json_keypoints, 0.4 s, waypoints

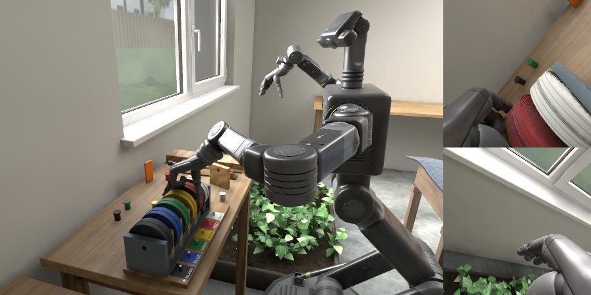R 330 -470 305, 0 0 -100, 91 -42 0, 96, tips 15 -12 123, 21 106 124, 4 106 125, -13 107 122, -28 104 102. L 477 325 111, 8 26 -96, -100 1 -8, 66, tips 15 9 124, 15 -100 125, 7 -44 64, -10 -42 58, -21 -37 55. Base. Camera 147 1033 534, 27 -91 -33, -96 -29 1
{"right": {"points": [330.2, -469.7, 424.9, 277.0, -445.4, 305.2, 382.4, -493.9, 304.7], "thumb": [14.9, -12.0, 123.1], "index": [21.1, 105.6, 124.2], "middle": [4.0, 106.3, 125.3], "ring": [-12.5, 106.7, 121.6], "little": [-28.1, 104.4, 102.2]}, "left": {"points": [467.5, 293.2, 226.1, 433.5, 325.3, 107.4, 519.7, 324.3, 114.0], "thumb": [14.8, 9.3, 123.9], "index": [15.1, -100.2, 125.5], "middle": [6.7, -44.2, 64.4], "ring": [-10.5, -42.2, 57.5], "little": [-20.9, -37.5, 54.6]}, "base": [0.0, 0.0, 0.000]}

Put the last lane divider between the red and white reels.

{"left": {"points": [467.1, 293.8, 242.6, 430.7, 325.8, 123.7, 521.6, 324.8, 130.6], "thumb": [14.9, 12.3, 123.3], "index": [15.1, -105.2, 123.5], "middle": [6.7, -43.8, 72.5], "ring": [-10.2, -40.2, 64.5], "little": [-20.9, -38.5, 58.6]}, "base": [0.1, 0.0, 0.000]}
